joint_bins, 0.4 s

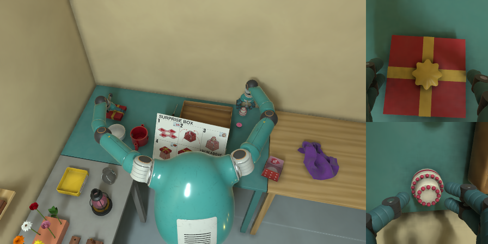R joints 97 64 -76 53 -83 75 115, 658 -394 57, 10 4 -99, 24 97 6, 44, tips 0 -31 145, 12 30 146, -12 30 146. L joints 85 66 -64 43 -76 54 -119, 715 470 45, 47 -16 -87, -32 -95 0, 111, tips 0 63 150, 12 -65 150, -12 -65 149. Torso joints 402. Base. Camera -681 77 1647, 62 -3 -79, -6 -100 -1

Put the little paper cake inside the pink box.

124 122 128 119 128 124 123 88 128 124 130 128 130 128 128 130 128 124 122 129 120 129 124 122 255 128 147 121 128 114 124 128 114 123 128 128 128 128
